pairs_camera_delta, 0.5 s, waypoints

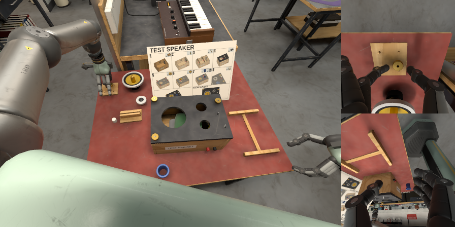R 431 146 508, -57 38 73, -12 84 -52, 70, tips 0 -45 145, 23 44 147, 0 43 147, -23 43 147. L -353 -183 856, -1 54 84, -5 -84 54, 38, tips 0 29 145, 23 -103 129, 0 -27 146, -23 -101 131. Base. Camera 1472, 0 -53 -85

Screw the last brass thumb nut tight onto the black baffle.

R: position x=+0 y=+0 z=+0 rotation rx=+0.0 ry=-0.1 rz=+0.0 grip=+1 thumb thumb_x=+0 thumb_y=+0 thumb_z=+0 index index_x=+0 index_y=+0 index_z=+0 middle middle_x=+0 middle_y=+0 middle_z=+0 ring ring_x=+0 ring_y=+1 ring_z=+0 | L: position x=-1 y=+8 z=+14 grip=+1 thumb thumb_x=+0 thumb_y=+0 thumb_z=+0 index index_x=+0 index_y=+1 index_z=+0 middle middle_x=+0 middle_y=+0 middle_z=+0 ring ring_x=+0 ring_y=-3 ring_z=-3 | base forward=+0 left=+0 turn_left=+0.0
